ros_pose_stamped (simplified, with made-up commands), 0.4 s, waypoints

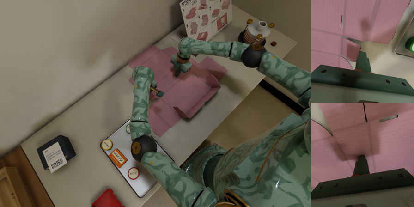R 633 -120 16, -2 20 -98, -100 -9 0, 0. L 609 120 59, 0 1 -100, -9 100 1, 0. Base. Camera 286 287 827, 32 -22 -92, -62 -79 -3
right_pose: {position: {x: 0.6329, y: -0.1203, z: 0.0165}, orientation: {x: -0.734, y: 0.672, z: 0.074, w: 0.067}}
right_gripper: {position: 0.0000}
left_pose: {position: {x: 0.6095, y: 0.1202, z: 0.0593}, orientation: {x: -0.044, y: 0.999, z: 0.005, w: 0.001}}
left_gripper: {position: 0.0000}
base: {forward: 0.0000, left: 0.0000, turn_left: 0.000}

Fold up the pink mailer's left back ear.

right_pose: {position: {x: 0.6326, y: -0.1191, z: 0.0109}, orientation: {x: -0.733, y: 0.672, z: 0.076, w: 0.066}}
left_pose: {position: {x: 0.6078, y: 0.1343, z: 0.0393}, orientation: {x: -0.042, y: 0.999, z: -0.001, w: 0.001}}
base: {forward: 0.0001, left: -0.0004, turn_left: -0.001}
